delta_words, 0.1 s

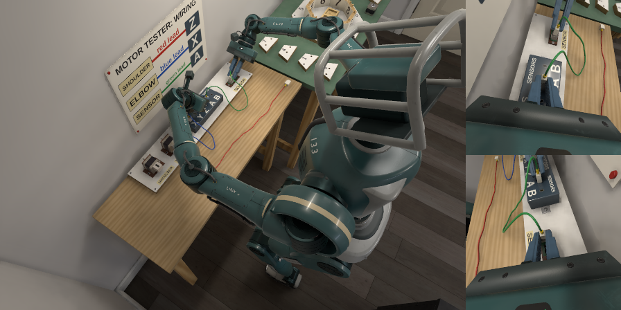R -4 950 886, -41 67 -62, -83 0 55, 11. L -110 936 751, 39 71 59, 84 0 -55, 11. Base. Camera 1007, 0 88 48, 100 0 0

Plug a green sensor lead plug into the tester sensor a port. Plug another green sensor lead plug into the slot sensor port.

R right 1 up 2 tipaway 0 open 15 L up 2 tipaway 0 open 15 B500500500
